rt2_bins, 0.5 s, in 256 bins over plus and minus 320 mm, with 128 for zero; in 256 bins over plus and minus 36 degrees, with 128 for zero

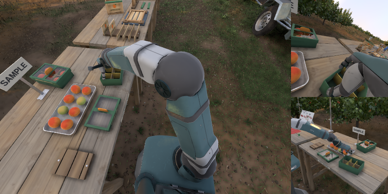R 444 538 103, -8 27 -96, 82 56 9, 45, tips 15 6 125, 15 88 126, 6 44 74. Base. Camera 8 185 594, 53 9 -84, 17 -98 0

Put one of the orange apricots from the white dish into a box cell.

0 98 154 127 86 113 206 146 128 128 128 128 127 128 128 128 128 128 128 128
